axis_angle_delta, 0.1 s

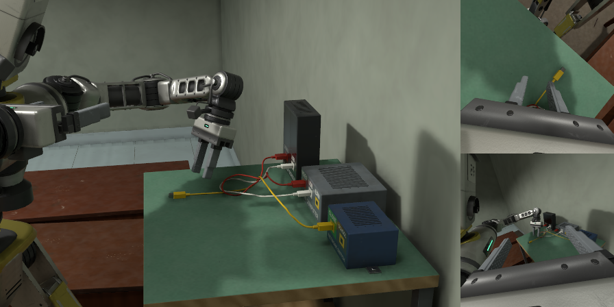R 301 -210 1230, 23 97 -7, 97 -23 8, 110. L 368 274 944, -25 -27 -93, -72 69 -1, 39. Base. Camera 700 -957 1462, -20 92 -35, 98 20 -2

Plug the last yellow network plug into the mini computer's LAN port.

right position: 0.0 0.0 0.0
left position: -2.5 1.7 -0.9; rotation: -0.01 0.03 -1.00 15.0
base: 0.0 0.0 0.0
